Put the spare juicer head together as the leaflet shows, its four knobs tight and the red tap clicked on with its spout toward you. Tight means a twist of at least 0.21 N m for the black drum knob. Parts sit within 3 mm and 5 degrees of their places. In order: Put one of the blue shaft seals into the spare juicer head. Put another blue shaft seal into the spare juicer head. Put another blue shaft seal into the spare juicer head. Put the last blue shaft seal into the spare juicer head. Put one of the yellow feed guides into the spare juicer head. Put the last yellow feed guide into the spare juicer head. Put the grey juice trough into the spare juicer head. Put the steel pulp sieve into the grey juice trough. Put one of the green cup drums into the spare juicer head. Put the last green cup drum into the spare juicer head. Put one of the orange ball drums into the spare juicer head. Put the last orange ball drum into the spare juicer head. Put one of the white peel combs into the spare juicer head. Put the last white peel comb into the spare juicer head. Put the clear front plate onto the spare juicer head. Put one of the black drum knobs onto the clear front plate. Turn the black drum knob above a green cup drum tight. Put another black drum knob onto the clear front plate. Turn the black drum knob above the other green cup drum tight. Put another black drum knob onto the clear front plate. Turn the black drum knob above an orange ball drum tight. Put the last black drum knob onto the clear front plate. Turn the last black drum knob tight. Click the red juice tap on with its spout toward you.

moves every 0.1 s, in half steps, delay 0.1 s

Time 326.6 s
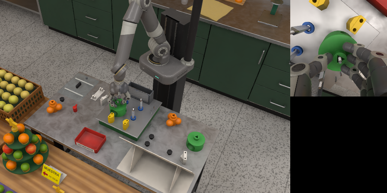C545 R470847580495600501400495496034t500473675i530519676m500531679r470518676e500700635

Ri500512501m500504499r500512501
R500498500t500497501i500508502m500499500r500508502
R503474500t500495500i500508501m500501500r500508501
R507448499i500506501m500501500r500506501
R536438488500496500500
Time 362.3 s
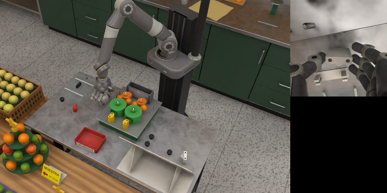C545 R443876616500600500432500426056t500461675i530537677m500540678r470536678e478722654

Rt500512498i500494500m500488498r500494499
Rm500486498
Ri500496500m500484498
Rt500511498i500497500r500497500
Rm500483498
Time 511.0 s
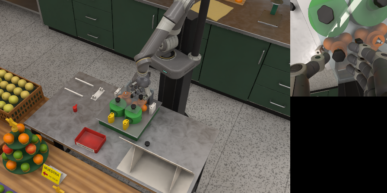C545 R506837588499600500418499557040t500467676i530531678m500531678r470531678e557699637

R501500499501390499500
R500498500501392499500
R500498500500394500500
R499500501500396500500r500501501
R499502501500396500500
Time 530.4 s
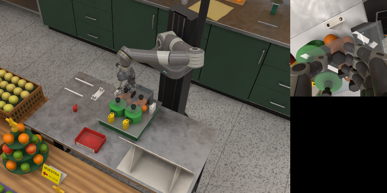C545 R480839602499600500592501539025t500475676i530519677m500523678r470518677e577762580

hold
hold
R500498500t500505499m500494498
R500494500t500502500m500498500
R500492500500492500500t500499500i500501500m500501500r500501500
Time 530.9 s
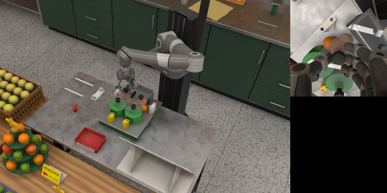C545 R480839602500600500595500530025t500475676i530519677m500523678r470518677e577761580

R500488500500478500500t500498500i500503500m500502500r500503500
R501486501500442500500t500497499i500504500m500503499r500504500
R501490501500406500500t500496499i500505500m500504499r500505500
R500496500501392501500t500493500i500508501m500506500r500509501
R500498500501390501500i500508501m500505500r500509501
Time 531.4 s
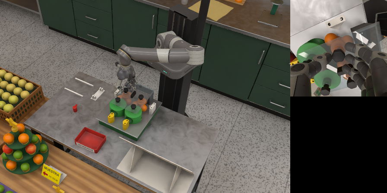C545 R481837602500600500567500575033t500471676i530523677m500527678r470522677e576746586

R500498500501388501500t500497500m500503500
R499498501500390500500r500504501
R500500500500390500500
R500500500500390500500
R500498500501390501500r500501500
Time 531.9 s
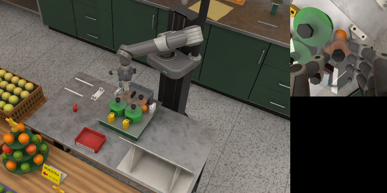C545 R481837602500600500466500594041t500467676i530530678m500531678r470530678e569723601

R500498500500390503500
R500500500500390500500
R501500501500390500500
R500498500500390500500e454452564
R500498500500390500500
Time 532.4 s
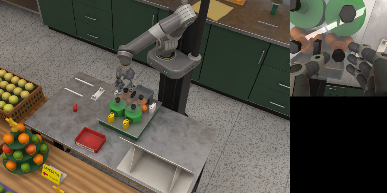C545 R481837602500600500401500514041t500467676i530530678m500531678r470531678e556706620

R500500500500390500500
R500500500501390501500
R500500500501390501500e465482542
R500500500500390500500
R500500500501390499500
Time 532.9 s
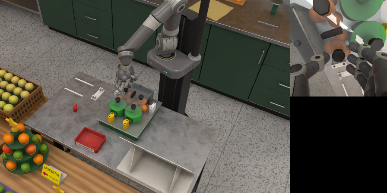C545 R481837602499600500441500419041t500467676i530530678m500531678r470531678e545699635

R499498501500392500500
R500498500500392500500e483494519
R501500501500394500500
R500502500501398501500
R499500501501400501500
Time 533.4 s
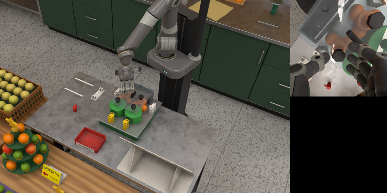C545 R481836602500600500540500408041t500467676i530530678m500531678r470531678e539697641

R500498500500430500500
R500500500500472500500
hold
hold
R500506500t500501500i500499500m500498500r500498500
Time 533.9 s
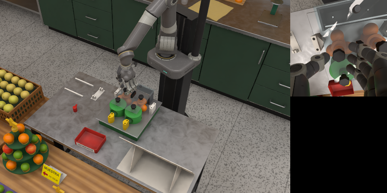C545 R480836602499600500574501433041t500467676i530530678m500531678r470531678e538697642

R500512500t500509500i500490500m500490500r500490500
R500514500500504500500t500502500i500499500m500499500r500499500
R500512500500506500500t500505499i500498499m500497499r500498499
R500506500500510500500t500504500i500495500m500495500r500495500
R500502500500522500500i500496500m500495500r500495500
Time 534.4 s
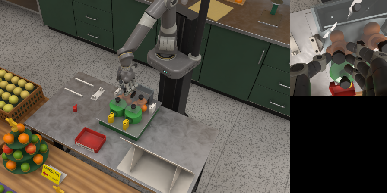C545 R480839602499600500571501430032t500472675i530527677m500527678r470527678e537698639

R501500501499554499500e513504488
R501500501499588499500t500499500i500501500m500499500r500501500
R500500500500606500500t500502499i500500499m500497499r500500499
R500500500500610500500t500506498i500499500m500496498r500499499
R500502500500610500500t500507498m500495498r500497499e526510469
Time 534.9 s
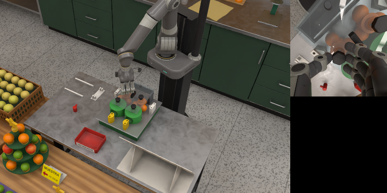C545 R481839602500600500507500400028t500474676i530522677m500525679r470523677e541699635

R500500500500610500500t500507498i500498500
R500500500500610500500i500498500m500494499
R500500500500610500500r500498500e539520454
R499500499500610500500
R499500499500610500500m500493498
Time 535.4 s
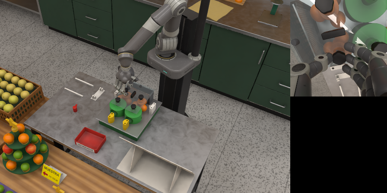C545 R481839602500600500416500445026t500475675i530520677m500525678r470520677e551704623

R499500501500610500500t500506498i500499499e549540441
R499500501500610500500
R500500500500610500500t500507498i500499500
R499502501500610500500
R499502501500610500500e546570433
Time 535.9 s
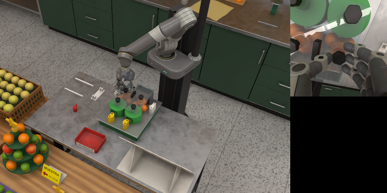C545 R481839602500600500412500548026t500475675i530519677m500524678r470519677e564718606

R499500501500610500500
R500500503500610500500
R500500503499610499500
R500502503499610499500
R500502503500610500500
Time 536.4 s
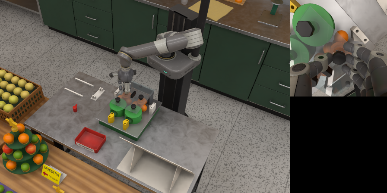C545 R480839602500600500500500600026t500475675i530519677m500524678r470519677e574739590

R501500501500612500500
R501500501499610499500
R501502501499610499500
R501502501499604499500
R501500501499568499500
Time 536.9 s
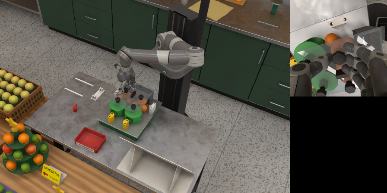C545 R480840602499600500588501548026t500475675i530519677m500524678r470519677e577761580

R501500501501524499500
hold
hold
R501498501t500506499m500495499
R501494501t500502500m500498500
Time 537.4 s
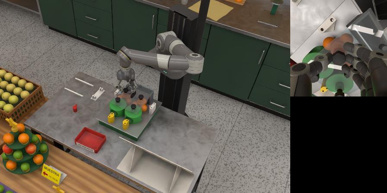C545 R480840602499600500596500529026t500475675i530519677m500524678r470519677e577764579

R501490501500490500500t500499500i500501500m500501500r500501500
R501488501500476500500t500498499i500502500m500502499r500502500
R501488501500442500500t500497499i500504500m500503499r500504500
R500490500500406500500t500496499i500505500m500505500r500505500
R500494500500392500500t500493500i500509500m500505500r500508500
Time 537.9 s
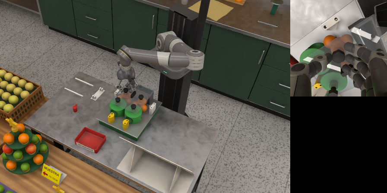C545 R481837602500600500581500559031t500472675i530521677m500527678r470522677e577752584

R500498500500390500500t500495501i500508501r500508501
R500498500500388500500
R500498500501390501500t500499500i500503501
R500500500501390501500i500502500
R500500500500390500500r500501500
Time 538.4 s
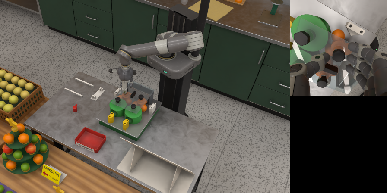C545 R481837602500600500487500599040t500467676i530530678m500531678r470530678e571729597

R500498500500390500500e468430556
R499498501500390500500
R501500501500390500500
R500500500499390501500
R499498501500390503500
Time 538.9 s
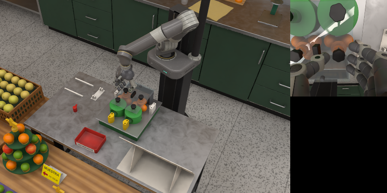C545 R481837602500600500406500535040t500467676i530531678m500531678r470531678e560710615

R500498500501390501500
R501500499501390499500e454466556
R500500500500390500500
R500500500500390500500
R501498501500390500500e467484538
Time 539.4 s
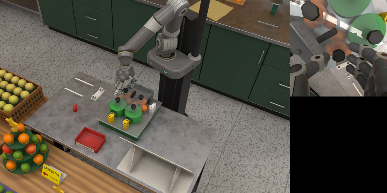C545 R481837602500600500425500434040t500467676i530531678m500531678r470531678e547700632

R500498500500392500500
R500500500501390501500
R499500501501392501500
R500500500500394500500
R500500500500396500500
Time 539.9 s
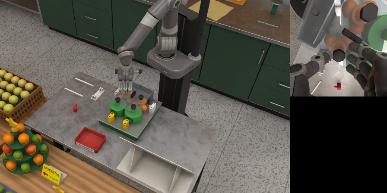C545 R481837602499600500521500402040t500467676i530531678m500531678r470531678e540697640

R500500500500398500500e490498510
R500500500500432500500
R500500500500476500500
hold
hold
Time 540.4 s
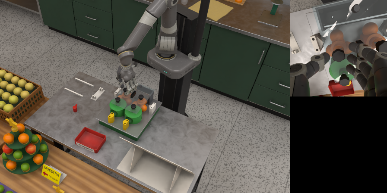C545 R480837602500600500574500432040t500467676i530531678m500531678r470531678e538697642

R500506500t500502500i500498500m500498500r500498500
R500514500t500510500i500490500m500490500r500490500
R500514500t500502500i500499500m500499500r500499500
R500510500500504500500t500502500i500498500m500498500r500498500
R500506500500510500500t500504500i500495500m500495500r500495500
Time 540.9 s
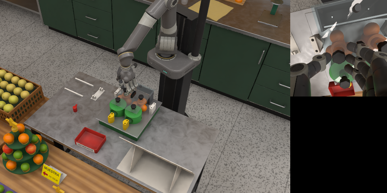C545 R480839602500600500573500432031t500472676i530526678m500526678r470526678e538698639

R500502500500522500500i500495500m500495500r500495500
R500500500500556500500i500496500m500495500r500495500
R501500501500590500500t500501500i500501500m500499500r500501500
R500500500500604500500t500503499i500500499m500497499r500500499e522506476
R500502500500608500500t500506498i500500499m500495498r500499499
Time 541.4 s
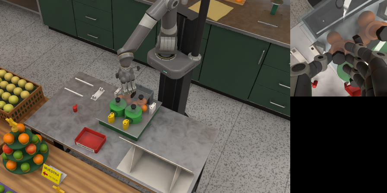C545 R480840602500600500529500404028t500474676i530521677m500525679r470523678e541699635

R501502499500612500500t500507497i500499500m500494498r500497499
R500500500500612500500t500507498i500497500r500497500e532514467
R500500500500610500500
R501500499500610500500m500494499e540522453
R500500500500610500500t500507498r500499500
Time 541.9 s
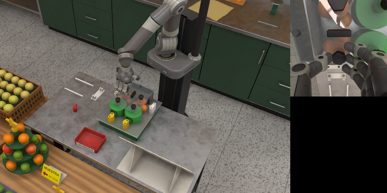C545 R481840602500600500429500429026t500475676i530520677m500525678r470520677e550703625

R499500499500610500500i500499500m500493498e546534444
R499500499500610500500r500499500
R499500501500610500500e549550436
R499500501500610500500
R499502501500610500500
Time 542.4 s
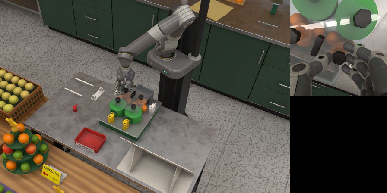C545 R481840602500600500404500528026t500475676i530519677m500525678r470519677e563716608

R499502501500610500500
R499500501500610500500m500493498
R499500501500610500500
R500502503500610500500
R500502503500610500500
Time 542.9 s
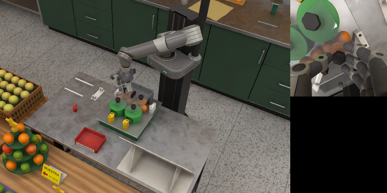C545 R481840602499600500479500598026t500475676i530518677m500525678r470519677e573735592

R500500503499610499500e521584452
R500500503499610499500
R500502503500610500500
R501502501500610500500
R501500501499606499500
